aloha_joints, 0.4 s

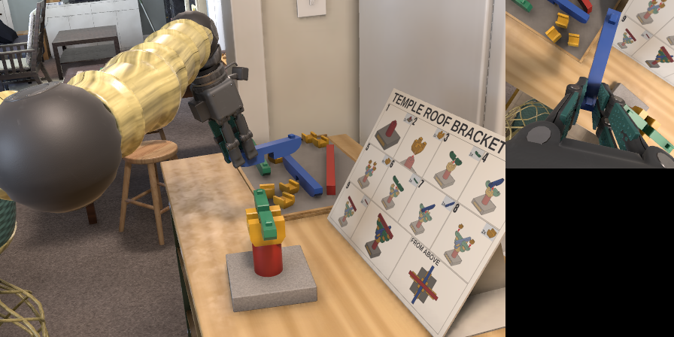R joints 105 60 85 129 86 81 56, 627 -202 197, 29 8 -95, 25 -97 -1, 19. Torso joints 644. Camera 401 -1163 560, 23 90 -38, 96 -28 -7
[1.827, 1.048, 1.476, 2.252, 1.504, 1.409, 0.971, 0.17, 0.644]

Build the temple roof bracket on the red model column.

[1.887, 1.230, 1.465, 2.325, 1.497, 1.541, 1.230, 0.10, 0.644]
